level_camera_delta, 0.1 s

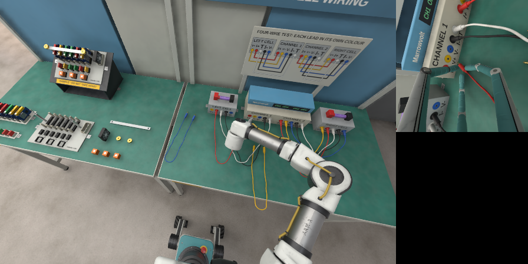R 305 864 521, 48 59 65, -35 81 -47, 18, tips 0 -16 200, 13 8 199, -14 7 199. Base. Camera 889, 0 88 48, 100 0 0

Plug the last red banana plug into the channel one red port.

R502512503500500500501t500500500i500500500m500500500 B500500500
